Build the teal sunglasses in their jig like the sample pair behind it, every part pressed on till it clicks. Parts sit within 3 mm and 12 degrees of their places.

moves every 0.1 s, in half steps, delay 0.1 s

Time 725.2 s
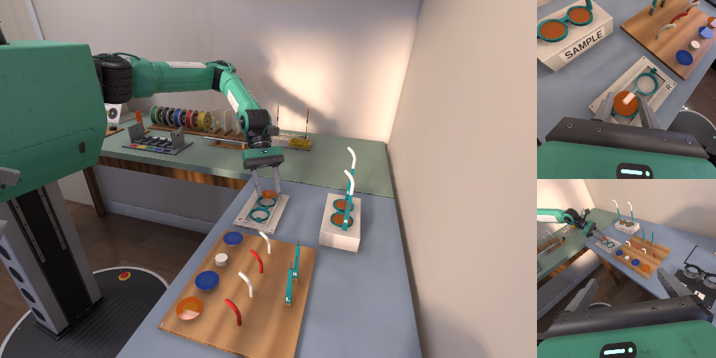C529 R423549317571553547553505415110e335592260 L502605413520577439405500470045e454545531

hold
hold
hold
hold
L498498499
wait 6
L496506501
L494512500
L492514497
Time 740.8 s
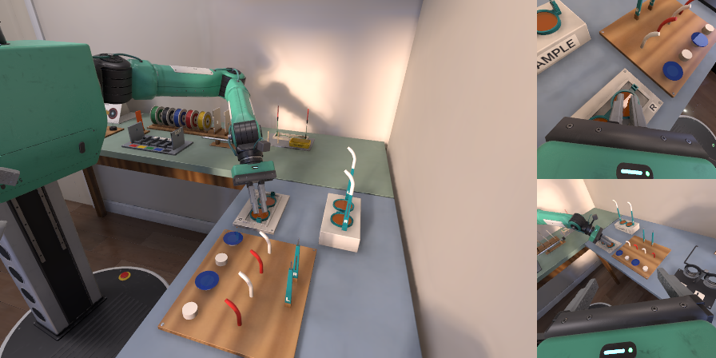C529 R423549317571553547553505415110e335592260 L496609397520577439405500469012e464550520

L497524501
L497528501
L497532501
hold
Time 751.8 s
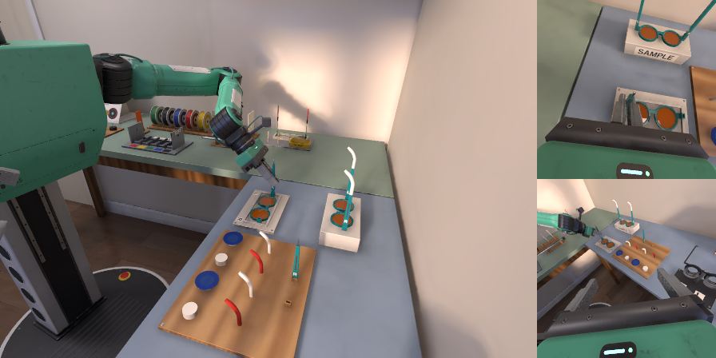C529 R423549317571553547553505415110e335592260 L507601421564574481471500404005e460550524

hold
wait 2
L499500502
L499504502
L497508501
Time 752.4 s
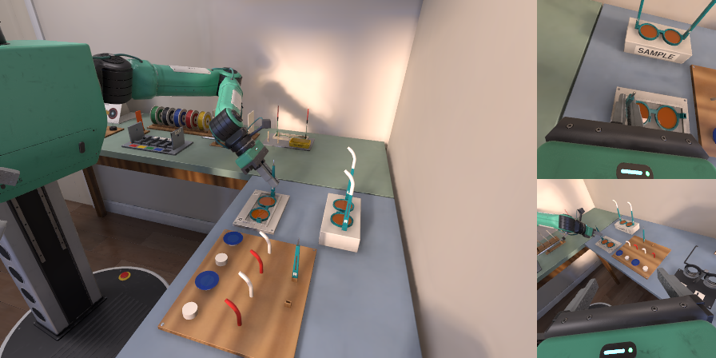C529 R423549317571553547553505415110e335592260 L507602421564574481471500404005e460550524

L497512501
L497514501
L497520501e504500495
L500522500
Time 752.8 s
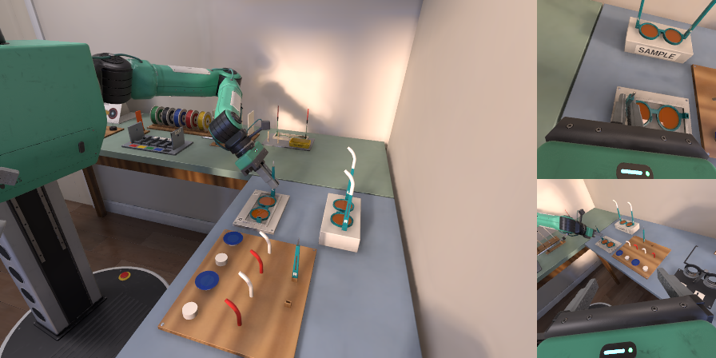C529 R423549317571553547553505415110e335592260 L507603421565573481471500404005e460551524

L500524500
hold
hold
L499518502
L499510502
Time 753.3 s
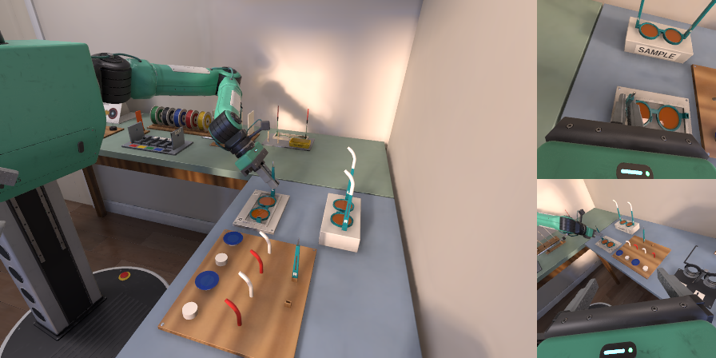C529 R423549317571553547553505415110e335592260 L507603421565573481471500404005e460550524

L500504500
L498500499
hold
L497498501500500500525
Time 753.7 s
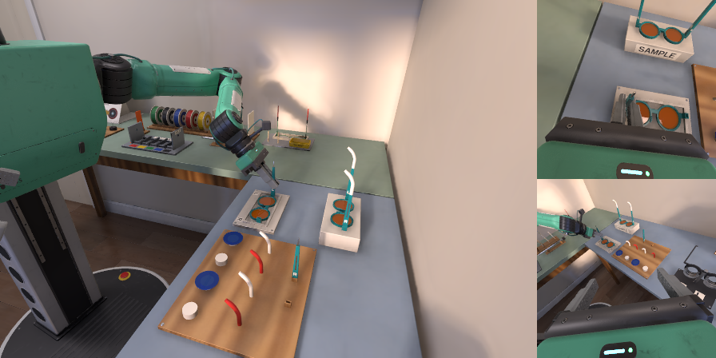C529 R423549317571553547553505415110e335592260 L507603421564574481471500404005e460550524

hold
L500498500
hold
hold
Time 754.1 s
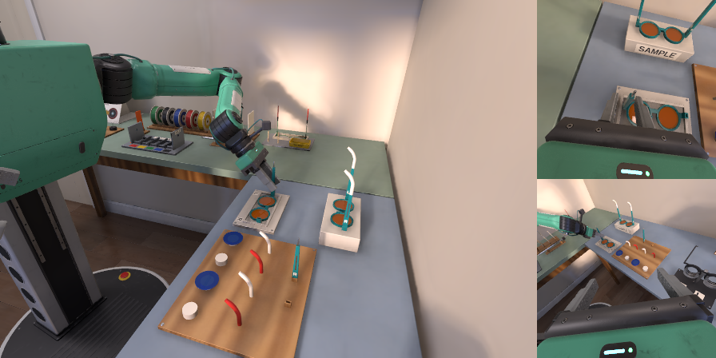C529 R423549317571553547553505415110e335592260 L507603421564574481471500404030e460550524

hold
L490488503
L479478505
L468466505
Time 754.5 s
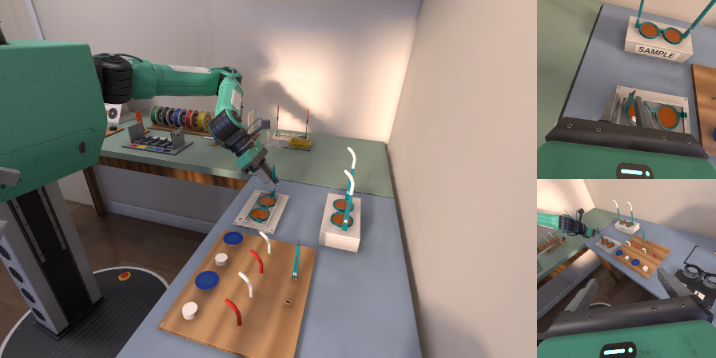C529 R423549317571553547553505415110e335592260 L506602422564574481471500404030e460550524

L462460499
L462464475
L468472448
L480480420e562510418
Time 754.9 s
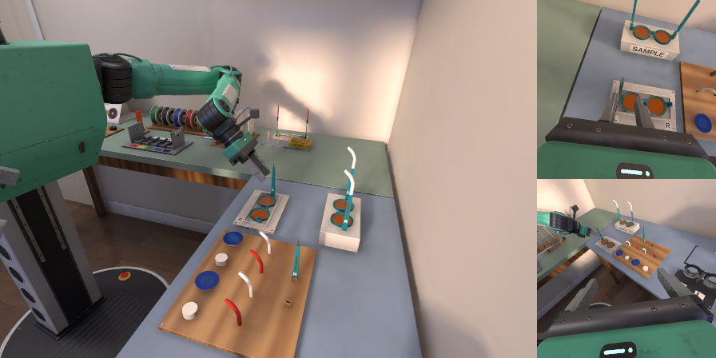C529 R423549317571553547553505415110e335592260 L498594419564574481471500404030e461548524

L489484402e569512398
L496488396e565514386
L501490394e557514387
L507492394e546512385
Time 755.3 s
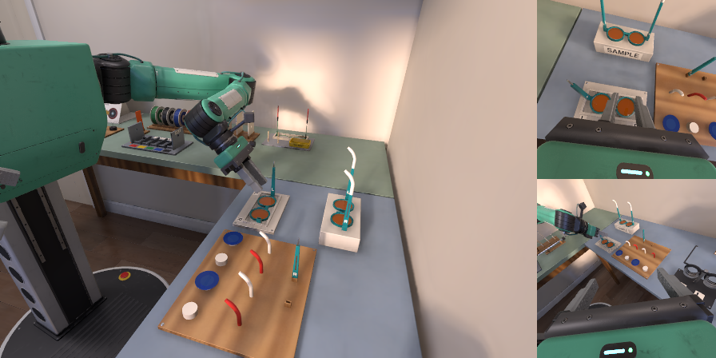C529 R423549317571553547553505415110e335592260 L497591398564574481471501404030e474551504

L511494395500502500500e537508388
L513496396
L514496397
L516498397
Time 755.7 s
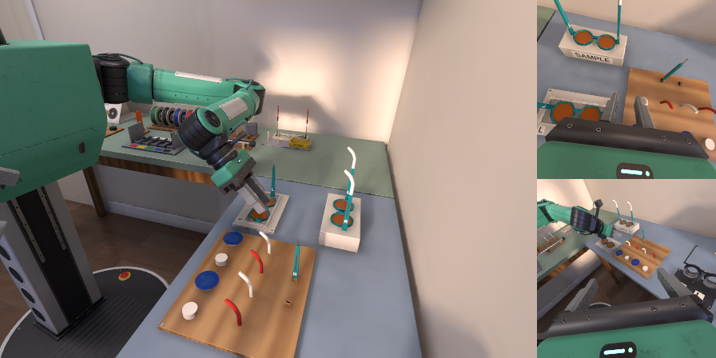C529 R423549317571553547553505415110e335592260 L500590375564575481471501404030e483553479

L519500401
L523502408
L524506422e500500425
L523512444e498502448
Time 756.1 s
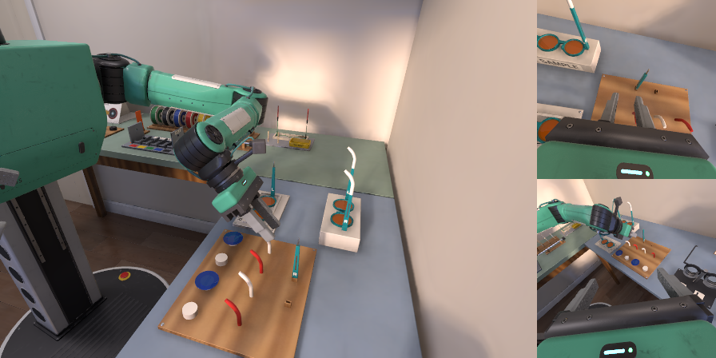C529 R423549317571553547553505415110e335591260 L504591353564575482471501404030e485554458

L519514466e497504467
L516514485
L514510492
L509508499
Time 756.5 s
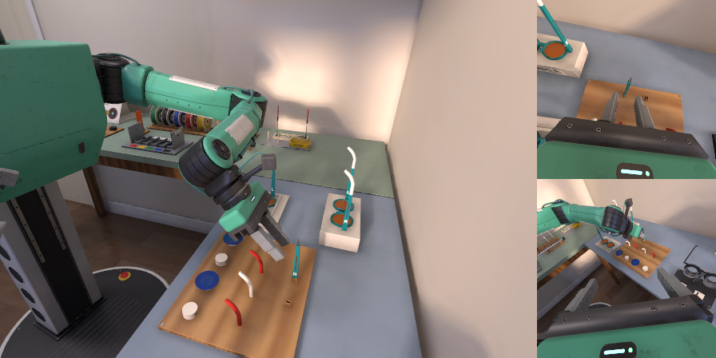C529 R423549317571553547553505415110e334591260 L508594346564574481471501404030e485555450

L506506500
hold
hold
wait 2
L499498504
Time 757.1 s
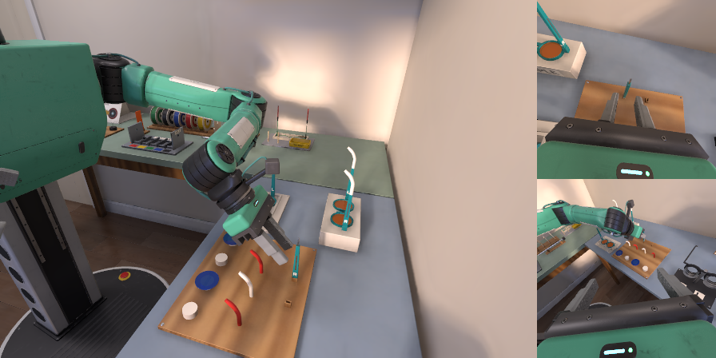C529 R423549317571553547553505415110e334592260 L510596345564574481470501404030e485556449

L501498504
L501498504
L499498504
hold
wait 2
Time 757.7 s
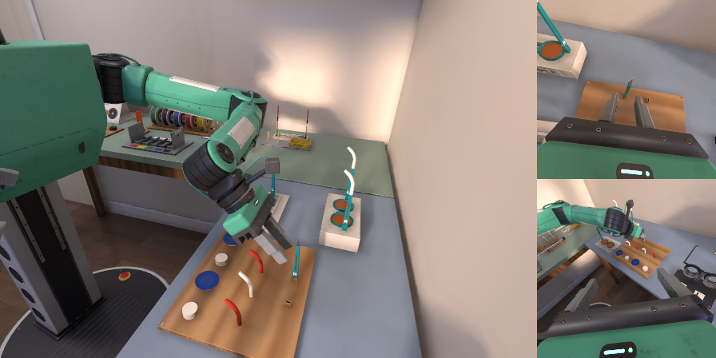C529 R423549317571553547553505415110e334592260 L510596346564574481471501404030e485556450

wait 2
L509508499
L518520496
L523528496
L525530496
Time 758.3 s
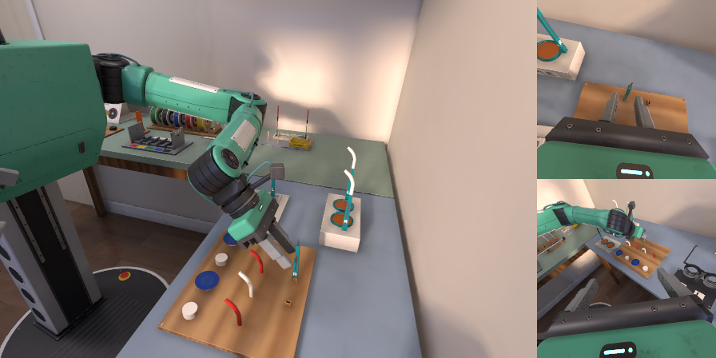C529 R423549317571553547553505415110e334592260 L512599345564574481471501404030e485557449

L520524497
L513514498
L507508498
L504506499
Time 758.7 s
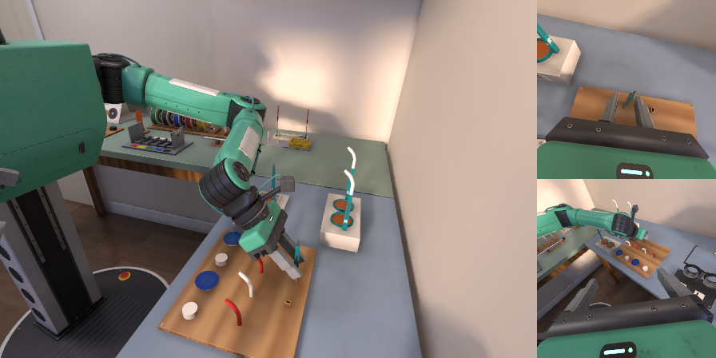C529 R423549317571553547553505415110e334592260 L516603344564574481471501404030e484559448

hold
hold
L499498504500500500470
hold
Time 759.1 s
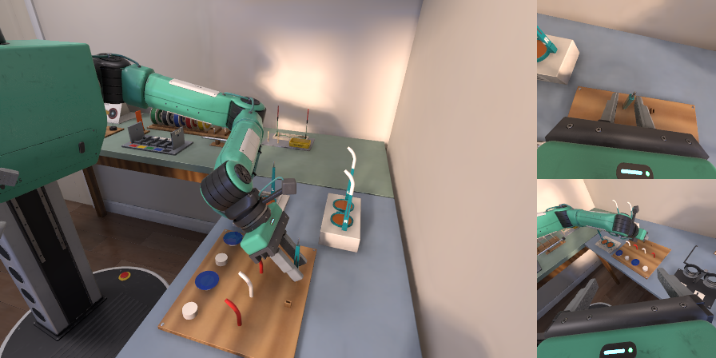C529 R423549317571553547553505415110e334592260 L517604344564574481471501404030e484559448

hold
hold
hold
hold
L499486502
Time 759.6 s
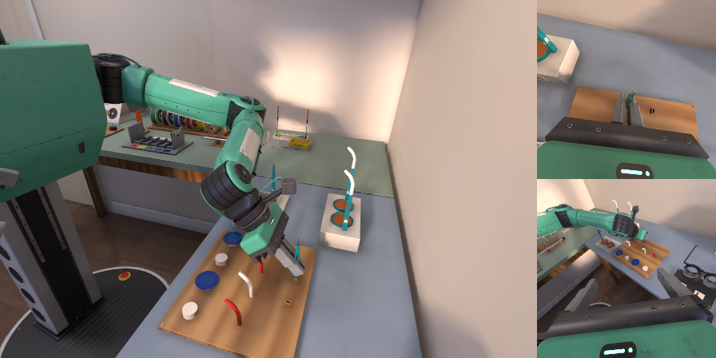C529 R423549317571553547553505415110e334592260 L517604344564574481470501404005e484559448

L499472504
L494460511
L490454522
L480456548
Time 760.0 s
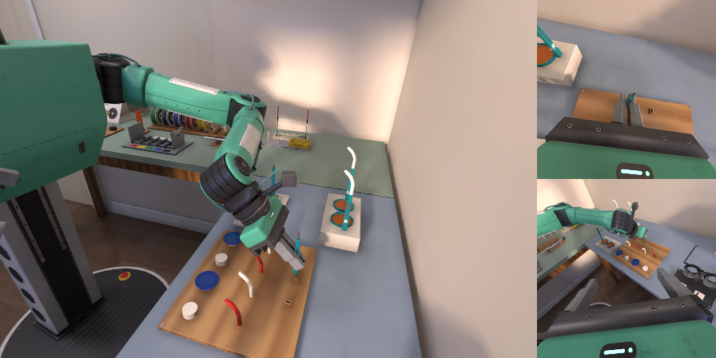C529 R423549317571553547553505415110e334592260 L516600344564574481471501404005e484557449

L469464574
L462476593e502486582
L458482602
L456488603
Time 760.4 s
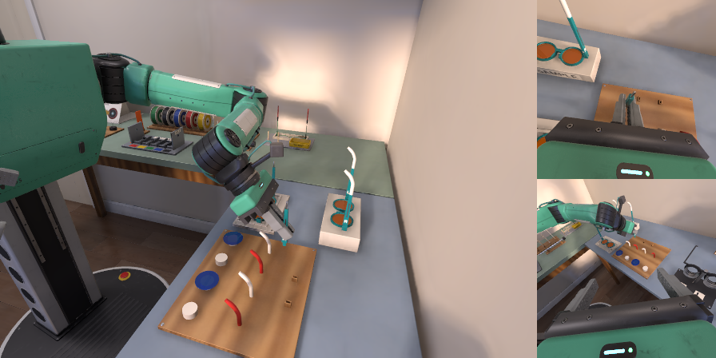C529 R423549317571553547553505415110e334592260 L511592358564574481470501404005e485554462

L456496603
L460504598
L464510587
L473520562
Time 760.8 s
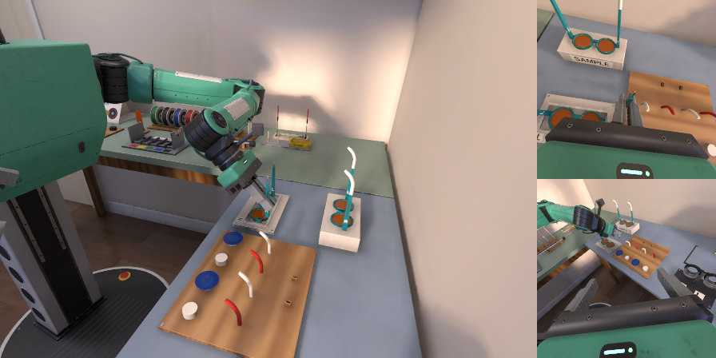C529 R423549317571553547553505415110e334592260 L502591380564574481470501405005e482553483

L482528538e488504532
L491528520
L497520508
L499514504
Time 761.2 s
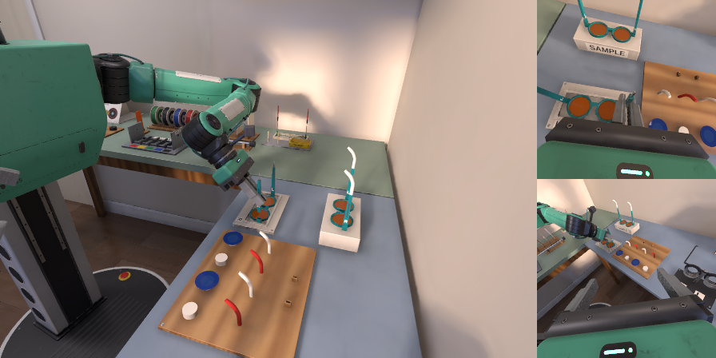C529 R423549317571553547553505415110e335592260 L498596389564574481470501404005e479555492

L497508501
L497504501
hold
hold
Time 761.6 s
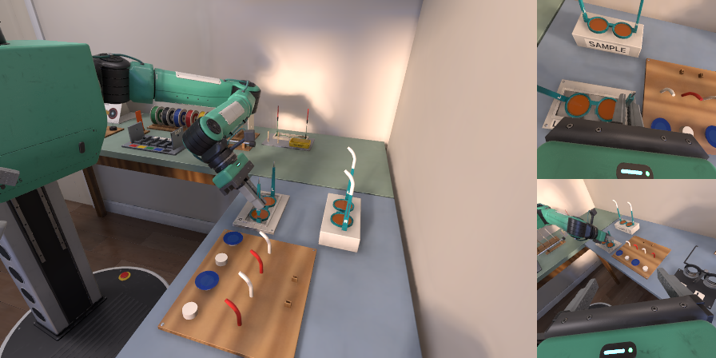C529 R423549317571553547553505415110e335592260 L497599389564574481471501404005e479556492

hold
hold
hold
L498498499
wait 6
L499500502
L501502503
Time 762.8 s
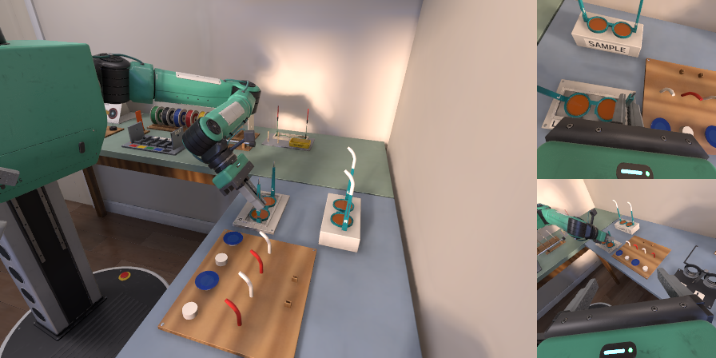C529 R423549317571553547553505415110e335592260 L497599389564574481471501404005e479556492

L501504503
L499506502
L497506501
L497506501
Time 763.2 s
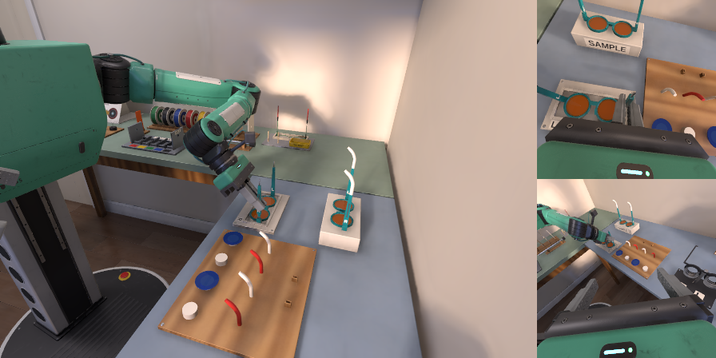C529 R423549317571553547553505415110e335592260 L498600389564574481471501404005e479556492

L500506500
L500506500
L499504502
hold
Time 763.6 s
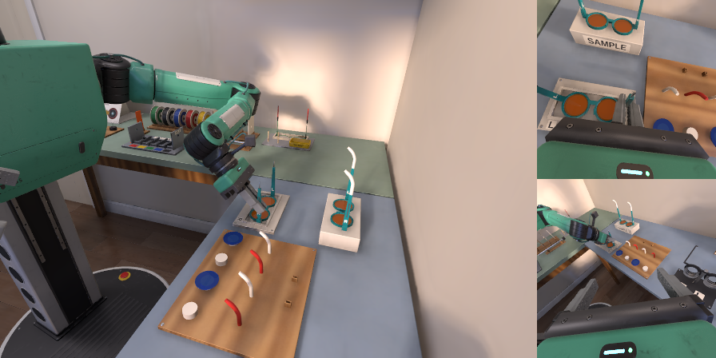C529 R423549317571553547553505415110e335592260 L498602389564574481471501404005e478557492

hold
hold
L497502501
L497504501
L500508500
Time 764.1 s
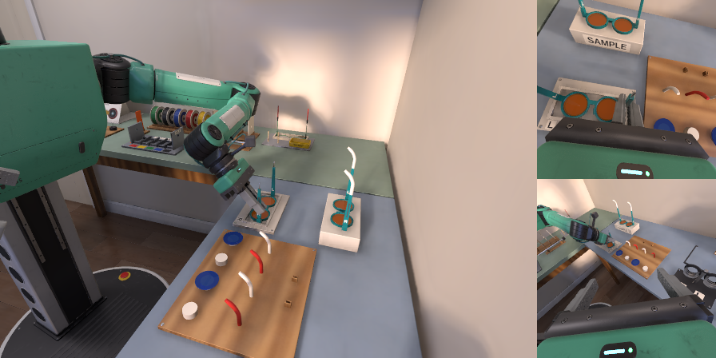C529 R423549317571553547553505415110e335592260 L498602389564574481471501404005e478558492

L500512500
L499516502
L499520502
L499524502
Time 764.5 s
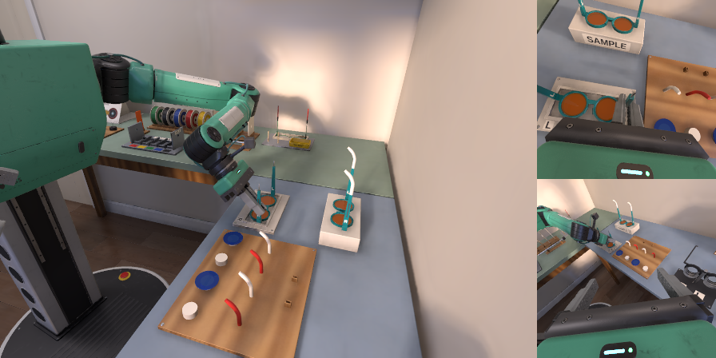C529 R423549317571553547553505415110e334592260 L498603389565574481471501404005e478558492

L499526502
L499526502
hold
hold
L499518502
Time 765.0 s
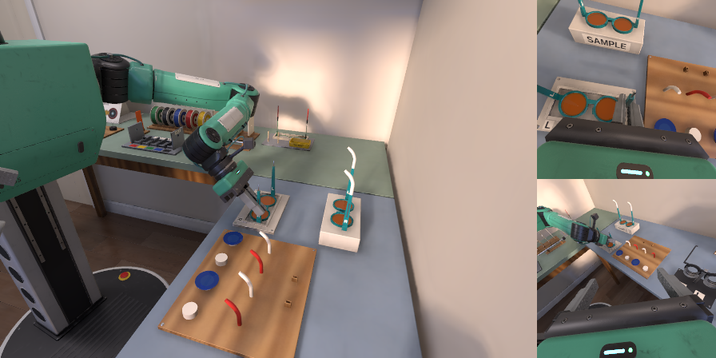C529 R423549317571553547553505415110e335592260 L498603389565573481471501404005e478559492

L499510502
L499504502
L499500502
hold
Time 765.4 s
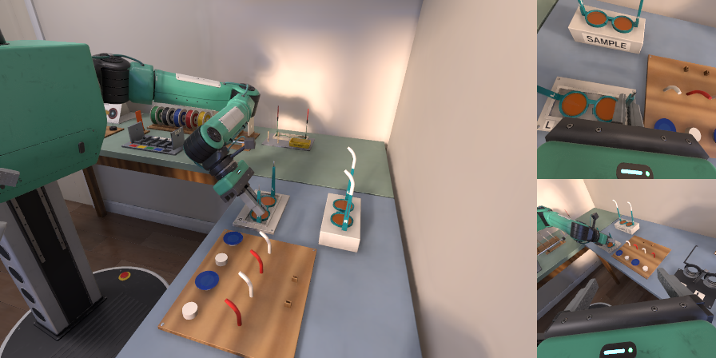C529 R423549317571553547553505415110e335592260 L498603389564574481471501404005e478559492

L499498502500500500525
hold
hold
hold
